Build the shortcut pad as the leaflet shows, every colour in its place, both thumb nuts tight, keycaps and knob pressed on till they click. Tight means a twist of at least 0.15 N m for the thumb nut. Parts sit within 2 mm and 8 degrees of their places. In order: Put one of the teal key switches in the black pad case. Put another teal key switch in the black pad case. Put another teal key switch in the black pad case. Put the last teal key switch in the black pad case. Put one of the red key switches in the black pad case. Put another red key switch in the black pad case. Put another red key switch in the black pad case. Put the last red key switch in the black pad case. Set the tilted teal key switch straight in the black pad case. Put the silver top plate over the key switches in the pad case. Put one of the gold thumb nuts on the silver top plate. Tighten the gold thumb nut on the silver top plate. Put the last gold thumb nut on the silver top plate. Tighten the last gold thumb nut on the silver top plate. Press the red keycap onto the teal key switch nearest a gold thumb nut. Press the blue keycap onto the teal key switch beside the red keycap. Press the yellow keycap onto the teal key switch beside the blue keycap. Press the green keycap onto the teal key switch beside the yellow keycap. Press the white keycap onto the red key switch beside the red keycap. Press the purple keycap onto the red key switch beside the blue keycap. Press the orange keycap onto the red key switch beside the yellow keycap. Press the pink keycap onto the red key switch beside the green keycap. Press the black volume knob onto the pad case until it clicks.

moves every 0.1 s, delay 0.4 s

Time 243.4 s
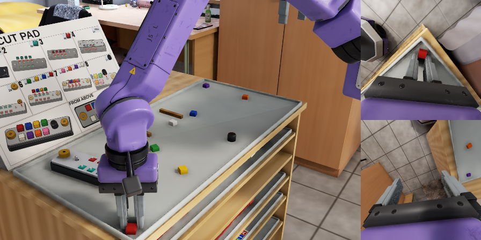C527 R596565566500600500422500437094e679525567 L480618380500600500400500500017e525499413

L501506515
L500513509
L500512504
L500507501500500500515
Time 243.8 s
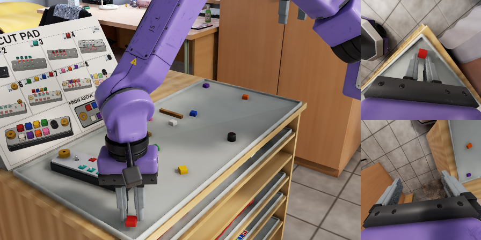C527 R596565566500600500422500437094e679525567 L480614382500600500400500500017e526497414

hold
hold
hold
hold
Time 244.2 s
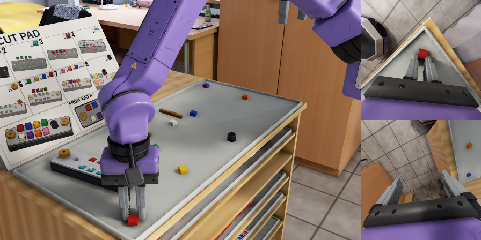C527 R596565566500600500422500437094e679525567 L480617385500600500400500500017e525498415

hold
L500492500e502497506
L500484500
L500478500
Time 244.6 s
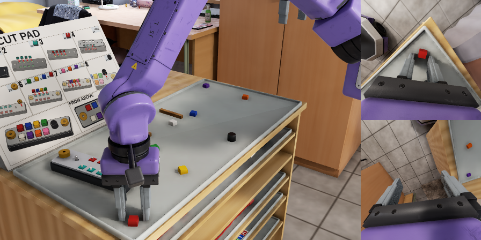C527 R596565566500600500422500437094e679525567 L480617385500600500400500500032e525498415

L501478500
L501484500
hold
L500497500
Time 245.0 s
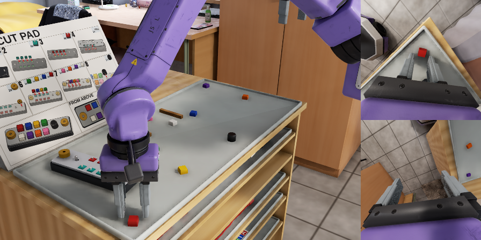C527 R596565566500600500422500437094e679525567 L480615385500600500400500500032e526497417

hold
hold
L500508495500504500500
L500515491500507500500
